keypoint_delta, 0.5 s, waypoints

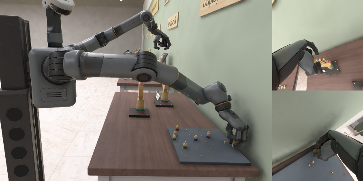R 416 381 736, 1 100 1, 51 0 -86, 9, tips 17 32 124, 25 58 125, 6 56 125, -13 40 66. L 162 33 1273, 0 100 0, -95 0 -32, 14, tips 17 -25 107, 26 -68 110, 6 -44 75, -13 -40 67. Base. Camera 1156, 1 23 97, 100 -3 0

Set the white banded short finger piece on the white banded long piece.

R498490502504501492495501507t501511497i499494498m500496498r500500495 L501500500503500501495500498t500500500i500500500m500500500r500500500 B500500500
